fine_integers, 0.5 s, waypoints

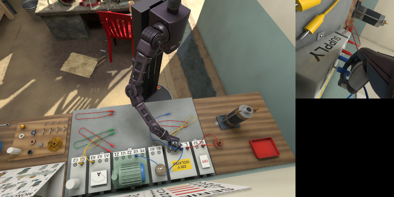R 554 -378 82, 85 -39 -35, 43 90 4, 1, tips 14 27 90, 16 45 92, 6 37 53, -9 36 47, -18 35 43. Base. Camera 495 -618 1026, -31 33 -89, 68 73 3
55378,-37819,8239,4587,18859,-2620,130,1352,2715,9046,1570,4477,9209,552,3734,5308,-854,3567,4732,-1805,3474,4288,0,0,0

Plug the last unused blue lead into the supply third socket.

54822,-38252,5896,4667,19148,-2539,0,1767,4973,7459,2271,1949,6604,552,3736,5301,-789,3427,4787,-1772,3473,4280,11,16,1
